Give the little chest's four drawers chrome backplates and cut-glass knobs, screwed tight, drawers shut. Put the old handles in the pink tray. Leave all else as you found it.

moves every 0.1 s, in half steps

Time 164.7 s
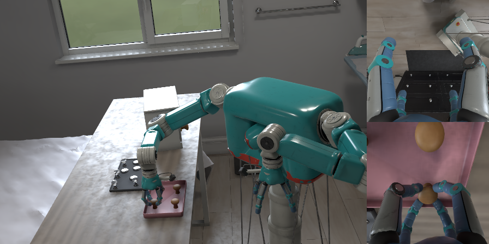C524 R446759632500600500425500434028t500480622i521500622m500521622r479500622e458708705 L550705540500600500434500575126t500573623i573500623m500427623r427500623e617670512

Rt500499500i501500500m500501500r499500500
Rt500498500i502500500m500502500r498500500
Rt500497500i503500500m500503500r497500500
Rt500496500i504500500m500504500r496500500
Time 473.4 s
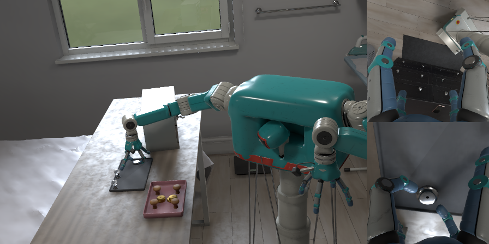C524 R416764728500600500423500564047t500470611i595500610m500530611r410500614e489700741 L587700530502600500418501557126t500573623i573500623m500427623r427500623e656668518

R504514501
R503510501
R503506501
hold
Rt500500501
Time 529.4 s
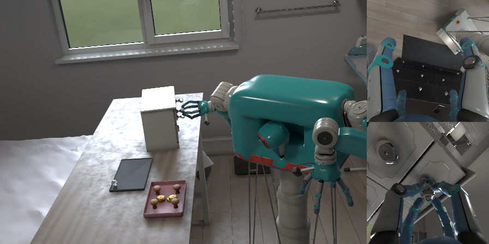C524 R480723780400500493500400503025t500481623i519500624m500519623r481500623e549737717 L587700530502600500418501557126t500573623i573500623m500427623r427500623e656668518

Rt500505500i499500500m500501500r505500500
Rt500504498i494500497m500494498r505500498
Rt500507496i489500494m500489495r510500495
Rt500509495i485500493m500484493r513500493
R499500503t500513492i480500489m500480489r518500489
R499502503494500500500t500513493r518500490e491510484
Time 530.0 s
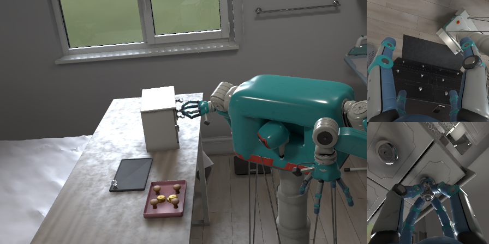C524 R480723780400500493500400504021t500483622i517500623m500517622r484500622e550737717 L587700530502600500418501557126t500573623i573500623m500427623r427500623e656668518

R499502503474500498500t500513493i480500489r519500490
R499500503457500497500t500515492i477500487m500478487r521500488
R499500503448500496500t500517491i475500485m500475485r523500486
R499500503448500496500t500518490i473500483m500474483r525500484
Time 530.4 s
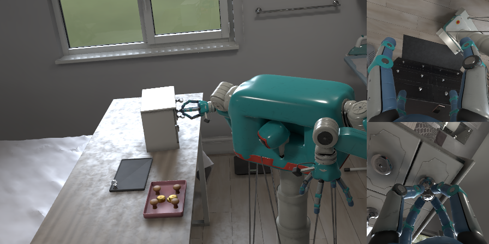C524 R480723780400500493498404530020t500483622i517500623m500516622r484500622e550737717 L587700530502600500418501557126t500573623i573500623m500427623r427500623e656668518

R499502503448500496500
R499502503448500496500m500474484
R499500503446500495500
R499500503446500495500
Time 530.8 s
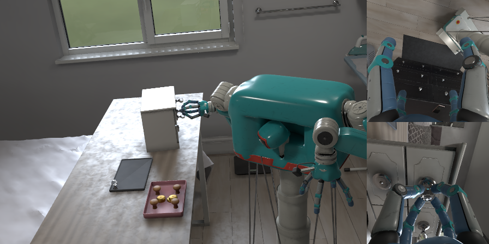C524 R480723780400500493495426567020t500483622i517500622m500516622r484500622e552736717 L587700530502600500418501557126t500573623i573500623m500427623r427500623e656668518

R499502503448500496500
R499502503448500496500
R499500503446500496500
R499500503446500496500
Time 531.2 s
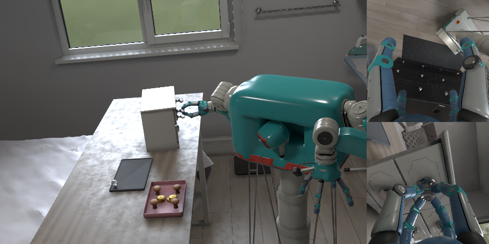C524 R480723780400499493494456590020t500483622i517500622m500516622r484500622e554735717 L587700530502600500418501557126t500573623i573500623m500427623r427500623e656668518

R499500503448498494500
R499500503448498494500
R499502503446500496500e503506489
R499502503451500497500
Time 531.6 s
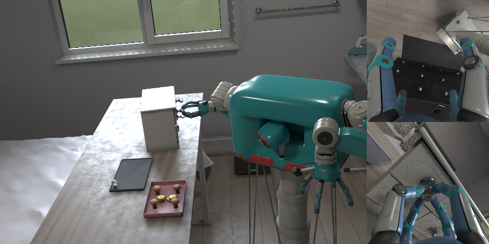C524 R480723780400499493493492599020t500483622i517500622m500516622r484500622e555734718 L587700530502600500418501557126t500573623i573500623m500427623r427500623e656668518

R499500503463500497500
R499500503473500496500
R499500503480500496500
R499500503480500498500
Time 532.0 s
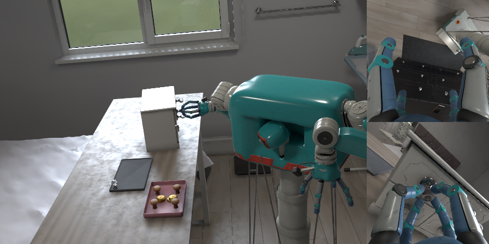C524 R480723780400500493493510599020t500483622i516500622m500516622r484500622e556734718 L587700530502600500418501557126t500573623i573500623m500427623r427500623e656668518

R499502503481500500500
R499502503480500498500
R501498502504500501500 L503498503
hold
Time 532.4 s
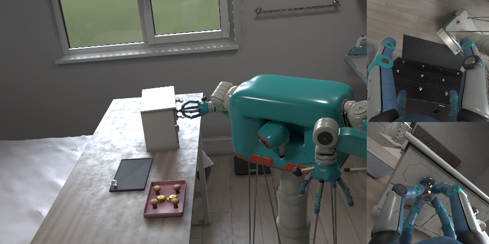C524 R480723780400499493493512599020t500483622i516500622m500516622r484500622e557734718 L587700530502600500418502557126t500573623i573500623m500427623r427500623e656668518

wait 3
R499500503t500516491i476500485m500476486r523500486
R496500501t500512494i482500490m500483491r517500491
Rt500504498i493500497m500494497r506500497
Rt500499500i501500500m500501500r499500500 L501498502
Rt500498500i502500500m500502500r498500500
Rt500497500i503500500m500503500r497500500
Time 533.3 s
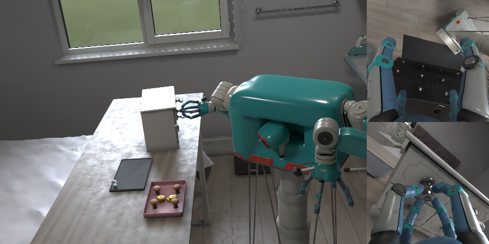C524 R480723780400499493493512599024t500481622i518500623m500518622r482500623e556734718 L587700530502600500418501557126t500573623i573500623m500427623r427500623e656669518

Rt500496500i504500500m500504500r496500500
Rt500494500i507500500m500507500r493500500
hold
Rm500504501
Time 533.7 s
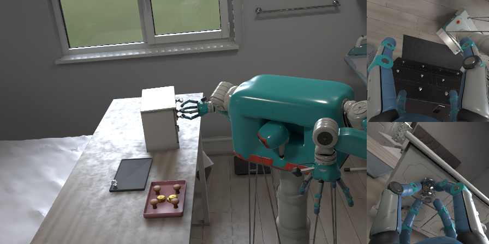C524 R479723780400499493493513599033t500477622i523500623m500523622r477500622e556734718 L587700530502600500418501557126t500573623i573500623m500427623r427500623e656669518

Rt500499501r498500501
Rt500496501i504500501m500504501r496500501
R509500503
R520500504t500496500i504500500m500504500r497500500
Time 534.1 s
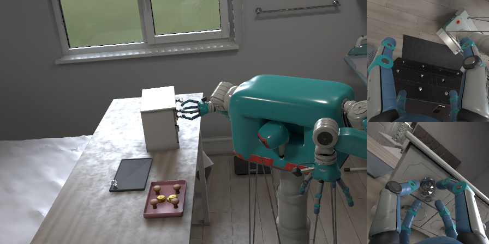C524 R480723780400500493493513599043t500472623i528500623m500528623r472500623e557734718 L587700530502600500418501557126t500573623i573500623m500427623r427500623e656669518

R535500505i502500500r498500500
R544500507
R540500508
R529500505
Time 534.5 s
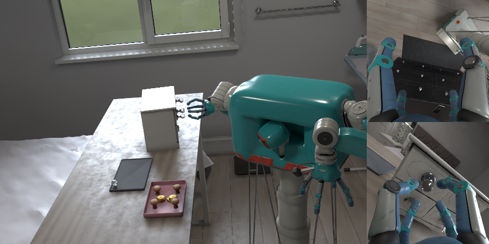C524 R487723780400499493493513599046t500470623i529500623m500530623r471500623e560733717 L587700530502600500418501557126t500573623i573500623m500427623r427500623e656669518

R516500503
hold
hold
hold
R508492491503496495500i501500500r499500500
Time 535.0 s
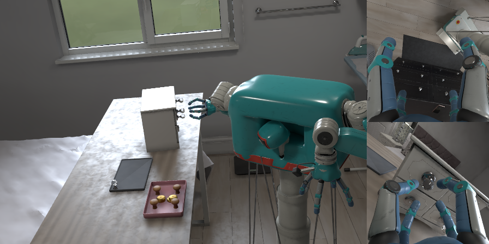C524 R489723780400500493493513599046t500470623i529500623m500530623r471500623e561733717 L587700530502600500418501557126t500573623i573500623m500427623r427500623e656669518

R513484475505488488500t500499500i502500500m500501500
R517474448506480481500
R515466424511472475500r499500500e530494482
R505466404515466470500t500499500m500501500r499500500e512502484
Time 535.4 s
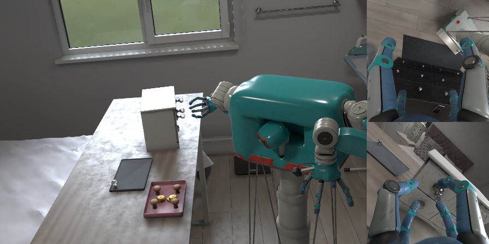C524 R491719771402511483484510598048t500469623i531500623m500530623r470500623e567730715 L587700530502600500418502557126t500573623i573500623m500427623r427500623e656669518

R487472395519462467500i501500500m500501500r498500500e504502492
R464482394521464466500r499500500e497498505
R441492397524466469500t500499500m500501500r499500500e485498518
R424502403526470470500e466502530
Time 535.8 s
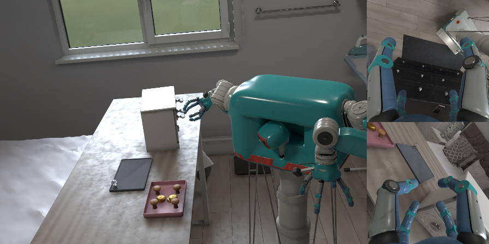C524 R486715748415538463461503592049t500469623i532500623m500531623r468500623e567729717 L587700530502600500418501557126t500573623i573500623m500427623r427500623e656668518

R412510411527472474500t500499500i501500500m500501500r499500500e443506539
R404516420526476477500e422508546
R400520425527480479500t500499500i501500500m500501500r499500500e405506550
R397522428527482479500e388502549
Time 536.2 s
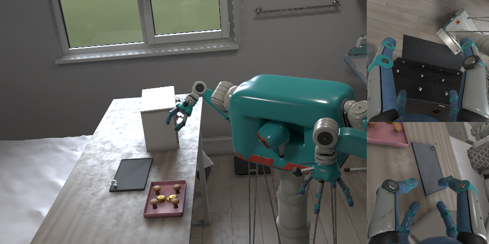C524 R464720726435564458442494581051t500468623i532500623m500532623r468500623e553729727 L587700530502600500418501557126t500573623i573500623m500427623r427500623e656669518

R396522431529484480500t500499500i501500500m500501500r499500500e370496546
R394524433531486479500e357488538
R394524433531486479500t500499500i501500500m500501500r499500500e347478527
R396524431532488477500m500501500e341460522
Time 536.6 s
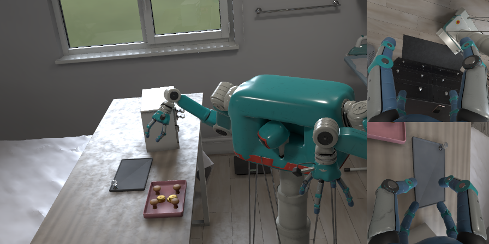C524 R440726711451581468431487572053t500467623i533500623m500533623r467500623e526726735 L587700530502600500418501557126t500573623i573500623m500427623r427500623e656668518

R397528430534488476500t500499500i501500500m500501500r499500500e338438519
R399532428534488474500m500501500e334436493
R401532423531490471500e328428468
R408534418526492469500e335424444
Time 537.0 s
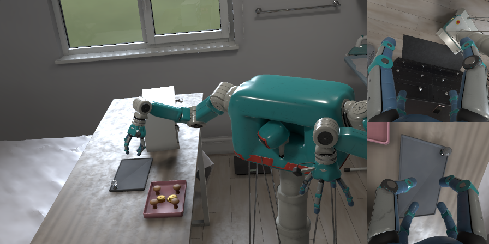C524 R421733697468593483424485563055t500466623i534500623m500534623r466500624e493713736 L587700530502600500418501557126t500573623i573500623m500427623r427500623e656669518

R415538420523492467500
R425536425517492469500
R436532432512494473500
R457522451506496481500
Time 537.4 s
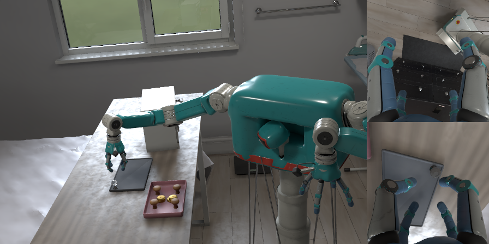C524 R401743679495600499417497556055t500466623i534500623m500534623r466500624e467702718 L587700530502600500418501557126t500573623i573500623m500427623r427500623e656669518

R477512468503498489500
R493506485
hold
hold
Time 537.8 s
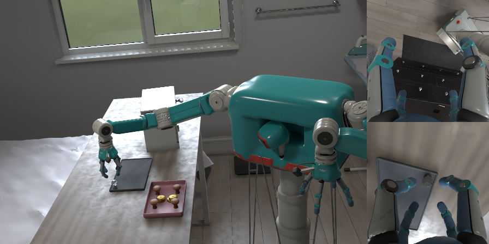C524 R398745674501600500417500555055t500466623i534500623m500534623r466500624e462701711 L587700530502600500418501557126t500573623i573500623m500427623r427500623e656669518

hold
hold
hold
R506500500
hold
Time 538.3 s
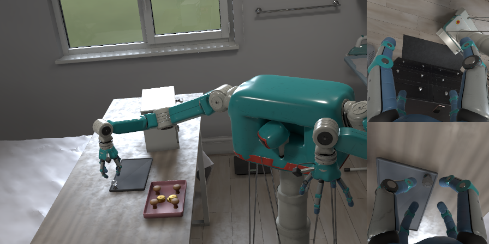C524 R398745674500600500417500555055t500466623i534500623m500534623r466500624e463701711 L587700530502600500418501557126t500573623i573500623m500427623r427500623e656669518

R504498501
hold
hold
R505504503t500503500i497500500m500497500r503500500
R505512503t500504499i494500499m500494499r506500499
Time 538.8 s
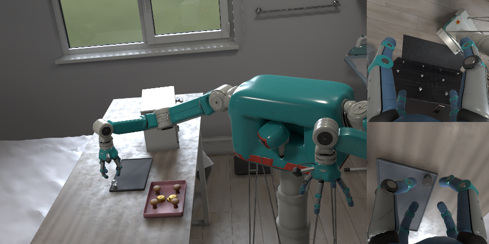C524 R398745674500600500417500555055t500466623i534500623m500534623r466500624e463701711 L587700530502600500418501557126t500573623i573500623m500427623r427500623e656669518

R504522505t500503500i497500500m500496500r504500500
R504528505t500502499i497500499m500497499r504500499
R504530505t500506499i493500498m500492498r508500498
R504528505t500504500i496500500m500495500r504500500
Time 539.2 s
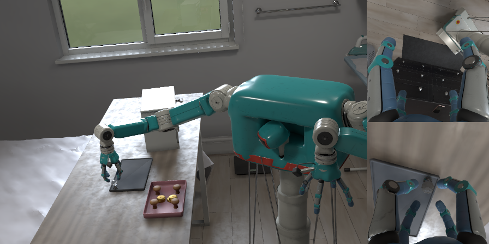C524 R398751674501600500417500555045t500470622i529500622m500529622r472500623e464704710 L587700530502600500418501557126t500573623i573500623m500427623r427500623e656669518

R505526503i497500501
R505522503t500499501i501500501m500501501
R505516503t500504499i495500498m500495498r506500498
R505510503t500502500i499500500m500500501r501500500
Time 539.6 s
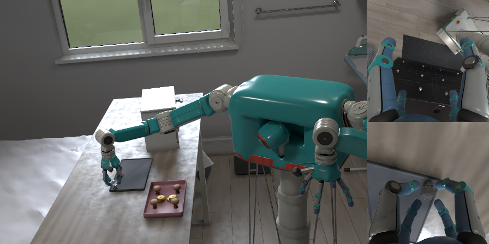C524 R398756675500600500417500555039t500473623i526500623m500525623r475500623e464706710 L587700530502600500418501557126t500573623i573500623m500427623r427500623e656669518

Rt500503499i496500499m500496499r504500499
Rt500505498i491500497m500491497r508500497
Rt500501500i499500500m500498500r501500500
Rt500503500i496500499m500495499r505500499
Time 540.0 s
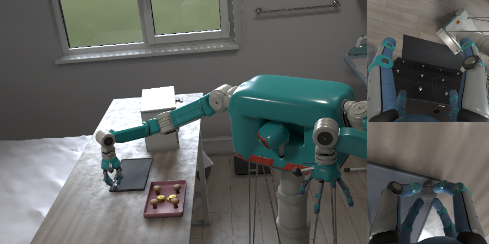C524 R398757675500600500417500555028t500478621i520500621m500519621r481500621e465706709 L587700530502600500418501557126t500573623i573500623m500427623r427500623e656669518

Rt500503502i500500503m500500503r500500503
R503498501t500502502i499500502m500498502r501500502
Rt500503501i499500502m500503501r497500501
Rt500505500i496500500
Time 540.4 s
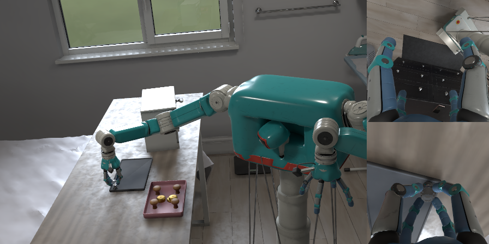C524 R398757675500600500417500555026t500480623i520500623m500519624r481500623e464706709 L587700530502600500418501557126t500573623i573500623m500427623r427500623e656669518

Rt500504498i495500498m500494498r506500498
Rt500507497i490500496m500487496r512500496
Rt500504498i493500497m500489497r511500497
Rt500505497i492500496m500490496r510500496
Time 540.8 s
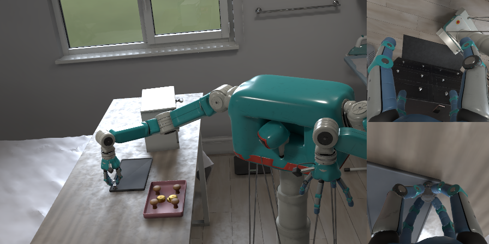C524 R398757675500600500417500555022t500483623i517500623m500518623r482500623e464706709 L587700530502600500418501557126t500573623i573500623m500427623r427500623e656669518

Ri491500496r510500496
Rm500490495
hold
R505496503t500505498i492499496
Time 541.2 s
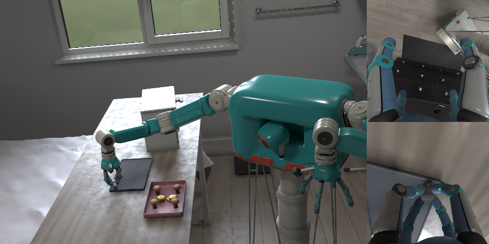C524 R398757675500600500417500555021t500483622i517500622m500518623r482500623e464706709 L587700530502600500418501557126t500573623i573500623m500427623r427500623e656669518

R505486503i492499496r510499496
R505472503
R503456503i492499497r511499496
R503446503i492499496m501489495r511499495
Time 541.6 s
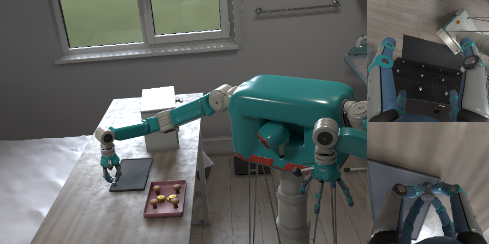C524 R398754675500600500417500555021t500483622i517500622m500518623r482500623e464704710 L587700530502600500418501557126t500573623i573500623m500427623r427500623e656669518

R505452503
R506462504i491499496m501489495r512499495
R511470513499498503500t500506498i491499496m501488495r512499495
R519468527498494507500i491498496m501488495r512498495
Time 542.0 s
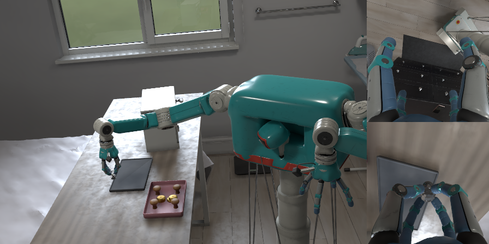C524 R398744675500600500417500555021t500483622i517500622m500518623r482500623e464701713 L587700530502600500418501557126t500573623i573500623m500427623r427500623e656669518

R533454550496490514500i491498496m501488494r512498494
R549440568494486519500i491498496m501488494r512498494
R568436579490484522500t500506497i490498496m501487494r513498494
R580438585487482525500t500507496i489498495m501486493r514498493
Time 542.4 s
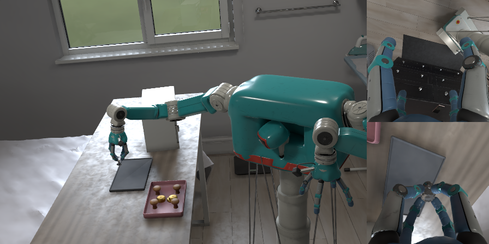C524 R408732689486599495412490547021t500483623i517500622m500518623r482500623e476700730 L587700530502600500418502557126t500573623i573500623m500427623r427500623e656669518

R593446585485482526500t500508496i488498495m501485493r515498493e603516578
R603454584483482526500i488498495m501485493r515498493e618510573
R608462581483482525500i488498495m502485493r515498493e630518557
R613470577481482525500i488498495m502485493r515498493
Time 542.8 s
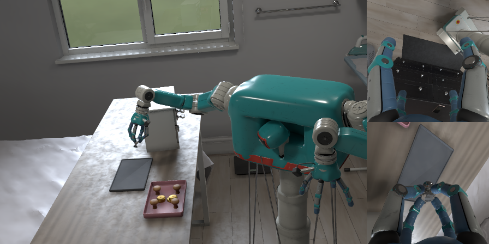C524 R429721707468593481410476537021t500484622i517500622m500517623r482500623e506704747 L587700530502600500418502557126t500573623i573500623m500427623r427500623e656668518

R615480574481482525500i488498495m502485493r515498493
R617488576481482527500i488497494m502485492r515497492e637554483
R619494575482484529500i488497494m502485492r515497492e634556461
R618500573482484529500i488497494m502485492r515497492e628544448
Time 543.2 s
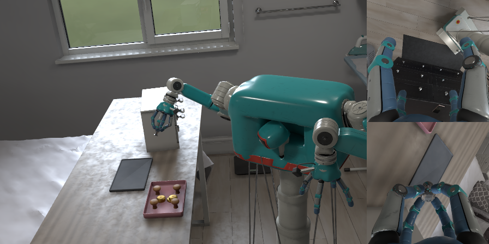C524 R454718722453581465413462530021t500483622i517500622m500517623r482500623e541715744 L587700530502600500418502557126t500573623i573500623m500427623r427500623e656669518

R617506576483486533500i488497495m502486493r515497493e619534434
R616514580485490537500i488497494m502486493r515497493e604532424
R609522584486494542500i488497494m502486493r515497493e579532420
R600530589491498549500i488497494m502486493r515497493e553530424
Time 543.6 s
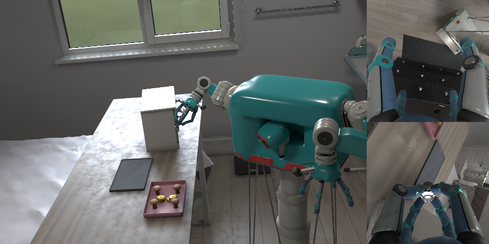C524 R478720739436560453424442529021t500483622i517500622m500517623r482500623e565722728 L587700530502600500418501557126t500573623i573500623m500427623r427500623e656669518

R584540597499506555500i488497494m502486493r515497492e530534431
R566550600504516558500i488497494m502486493r515497492e505536446
R540560605513524559500i488497494m502486493r515497492e481542456
R518568606519532557500i488497494m502486493r515497493e464542467
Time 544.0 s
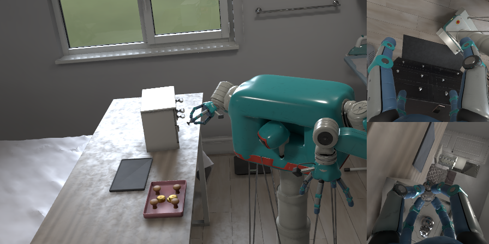C524 R492729760412528462458415532021t500483622i517500622m500517623r482500622e567729717 L587700530502600500418501557126t500573623i573500623m500427623r427500623e656669518

R496570598522538548500i488497494m502486493r514497493e457538476
R484564585523538539500i488497494m502486493r514497493e451534480
R481548563519530527500i488497494m502486493r514497493
R482532542514520517500i488497494m502486493r515497493
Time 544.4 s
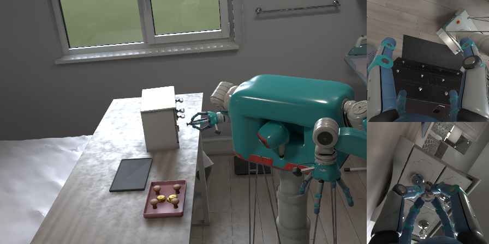C524 R490742778401503488494403524021t500483622i517500622m500517623r482500622e557734716 L587700530502600500418501557126t500573623i573500623m500427623r427500623e656668518

R490516522506510506500i488497494m502486493r515497493
R497506509i488496494m503486493r514497493
Ri488496494m503486493r514496492
Ri488496494m503486493r514496492
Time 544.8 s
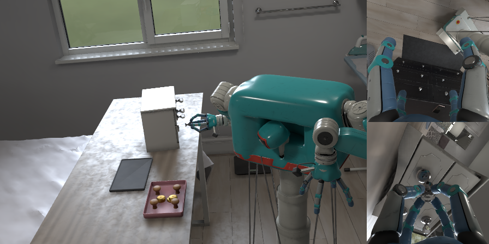C524 R489744781400500492498402522021t500483622i517500622m500517623r482500622e555735717 L587700530502600500418501557126t500573623i573500623m500427623r427500623e656669518

Ri488496494m503486493r514496493
R503500503500502500500i488496494m503486493r514496493
R499502503i488496494m503486493r514496493
R492504501500498500500i488496494m503486493r514496493
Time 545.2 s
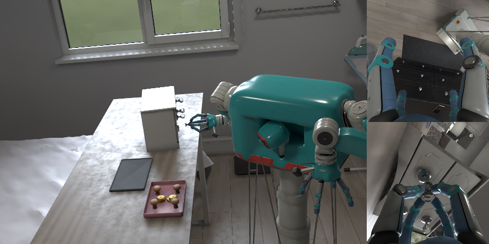C524 R489744781400500493498402522021t500483622i517500622m500517623r482500622e555735716 L587700530502600500418501557126t500573623i573500623m500427623r427500623e656669518

R482508502i488496494m503486493r514496493
R475514502501498497500i488496494m503486493r514496493
R475514500i488496494m503486493r514496493
R481508500i488496494m503486493r514496493
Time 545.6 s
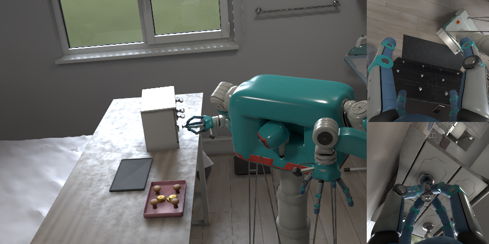C524 R484746781400502492497402521021t500483622i517500622m500517623r482500622e552736717 L587700530502600500418501557126t500573623i573500623m500427623r427500623e656669518

R486504502i488496494m503486493r514496493
R490502503i488496494m503487493r514496493
R492500502i488496494m503487493r514496493
Ri488496494m503487493r514496493
